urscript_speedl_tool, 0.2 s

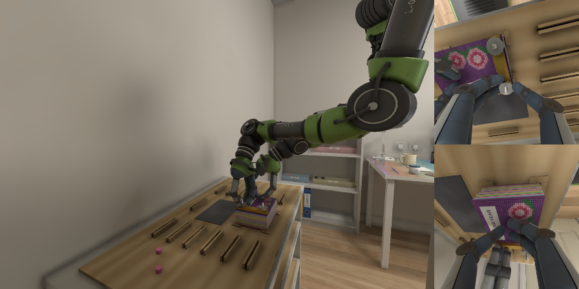R 146 270 702, -35 90 -25, 84 19 -50, 4, tips 0 -11 145, 12 10 147, -12 10 146. L 79 267 636, 1 100 0, -72 1 -69, 17, tips 0 18 145, 12 -13 145, -12 -19 146. Base. Camera 357, 0 11 99, 100 3 0

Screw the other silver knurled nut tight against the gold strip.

speedl(in_tool([0.000, 0.000, 0.000, 0.00, 0.00, 0.00]), a=5) # right
rq_move(230) # right
set_thumb([0.000, 0.000, 0.000]) # right
set_index([0.000, 0.000, 0.000]) # right
set_middle([0.000, 0.000, 0.000]) # right
speedl(in_tool([-0.003, 0.005, -0.002, 0.02, 0.01, 2.21]), a=5) # left
rq_move(255) # left
set_thumb([0.000, -0.011, -0.006]) # left
set_index([0.000, 0.008, -0.003]) # left
set_middle([0.000, 0.009, -0.003]) # left
set_base([0.000, 0.000, 0.00])
